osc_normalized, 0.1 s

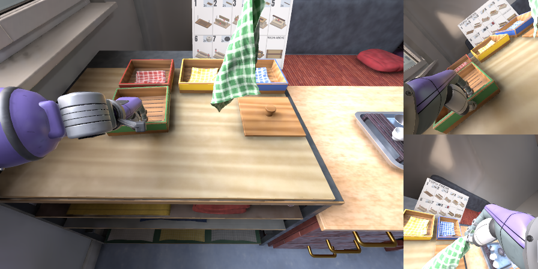R 571 -94 377, 21 -13 -97, 82 -52 24, 0, tips 17 44 124, 22 53 126, 5 43 123, -12 47 122. L 548 180 54, 17 0 -99, -99 1 -17, 2, tips 17 -41 123, 23 -59 125, 4 -58 124, -12 -58 120. Base. Head 0 50. Camera 197 0 435, 64 0 -77, 0 -100 0

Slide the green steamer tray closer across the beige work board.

[0.000, 0.000, 0.000, 0.000, 0.000, 0.000, 1.00, 0.000, 0.000, 0.000, 0.000, 0.000, 0.000, 0.000, 0.000, 0.000, 0.000, 0.000, 0.000, -0.005, 0.002, 0.000, 0.000, 0.000, -0.021, 1.00, 0.000, 0.000, 0.000, 0.000, 0.000, 0.000, 0.000, 0.000, 0.000, 0.000, 0.000, 0.000, 0.000, 0.000, 0.000, 0.000, 0.000]
